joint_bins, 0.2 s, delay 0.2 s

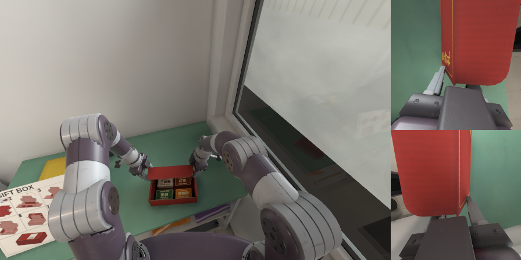R joints -20 17 64 57 23 37 -103, 458 11 166, 3 26 -97, 96 25 10, 50. L joints 17 29 29 97 33 30 -141, 438 242 165, 7 -26 -96, -99 8 -10, 51. Torso joints 794. Base. Camera 24 2 874, 72 0 -69, 1 -100 0

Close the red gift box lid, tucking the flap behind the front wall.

128 132 132 126 132 122 123 133 129 132 135 125 137 122 117 136 128 128 128 128
